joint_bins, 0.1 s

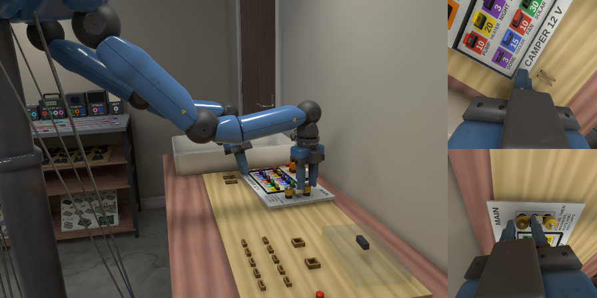R joints 28 35 63 0 -99 76, 573 -477 67, 0 0 -100, -97 24 0, 35. L joints -34 46 36 20 -72 -66, 564 -205 44, -3 -37 -93, -99 10 -1, 0. Torso joints 738. Base. Camera -293 -1116 497, 62 74 -28, 76 -65 -4

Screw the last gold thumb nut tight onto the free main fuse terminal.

128 127 130 129 128 85 94 128 128 128 128 128 128 0 128 128 128 128
